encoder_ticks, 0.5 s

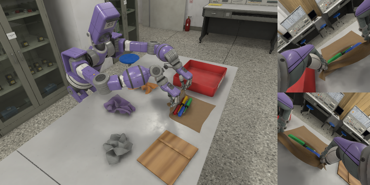R joints 124 22 -76 68 55 -72 46, 729 -88 886, 5 0 -100, 100 1 5, 0, tips 14 42 125, 22 53 126, 2 49 125, -12 47 122. L joints 124 23 -76 68 55 -73 47, 729 93 886, 5 0 -100, -100 -1 -5, 0, tips 16 -42 126, 22 -53 127, 4 -49 126, -12 -47 122. Torso joints 262. Base. Camera 1009 -853 1543, -45 67 -59, 84 54 -4
3459,2298,1181,2819,2674,1224,2568,0,14,42,125,22,53,126,2,49,125,-12,47,122,3459,2306,1179,2826,2672,1221,2581,0,16,-42,126,22,-53,127,4,-49,126,-12,-47,122,262,0,0,2048

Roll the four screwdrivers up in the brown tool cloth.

3464,2246,1189,2700,2681,1260,2507,0,20,78,105,18,29,114,5,39,119,-12,47,122,3464,2256,1187,2709,2678,1257,2520,0,20,-83,105,18,-28,115,5,-36,119,-12,-48,122,262,0,0,2048
